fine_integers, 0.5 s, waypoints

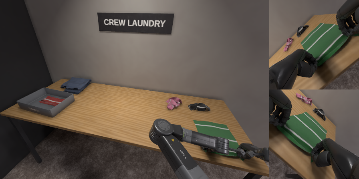R 486 -69 15, 5 1 -100, 98 17 5, 0, tips 15 48 120, 21 59 126, 4 57 125, -12 52 122, -28 54 110. L 480 116 15, 5 0 -100, -99 11 -5, 0, tips 17 -48 120, 22 -59 126, 4 -53 123, -12 -51 122, -28 -54 109. Base. Camera -111 460 733, 84 21 -50, 25 -97 2
48639,-6914,1466,20021,23812,547,0,1471,4807,12009,2091,5904,12558,392,5653,12465,-1250,5188,12186,-2790,5421,10950,48003,11611,1474,-20735,23163,-503,0,1735,-4826,12011,2240,-5880,12558,405,-5349,12326,-1239,-5130,12197,-2764,-5378,10942,0,0,0

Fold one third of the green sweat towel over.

50075,-6944,2741,20260,24082,-144,0,1960,6986,10825,1996,3893,11748,449,4803,12070,-1249,5084,12185,-2790,5321,10950,49353,11665,2696,-21003,23451,38,0,1965,-6871,10841,1980,-3809,11663,451,-4767,12050,-1239,-5181,12194,-2764,-5278,10941,2,-8,0
